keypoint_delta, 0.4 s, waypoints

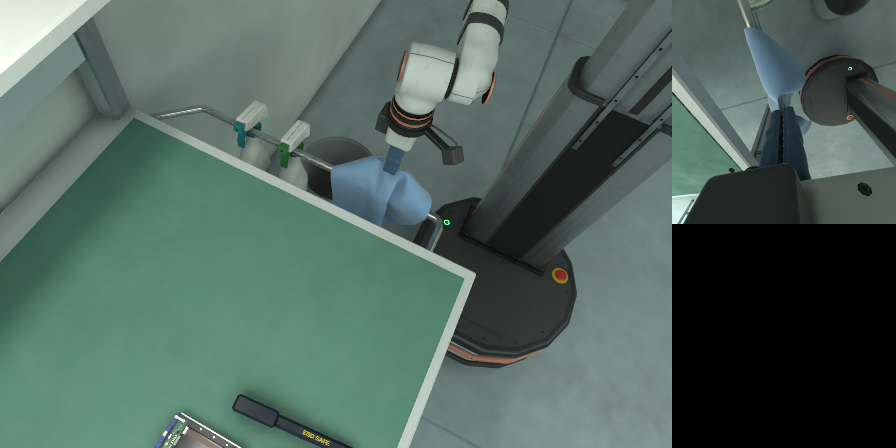R 157 683 470, -2 100 -4, 45 5 89, 2. Camera 1523, 8 89 46, 100 -9 0

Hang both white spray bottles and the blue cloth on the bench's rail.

R518543537497499494493500486
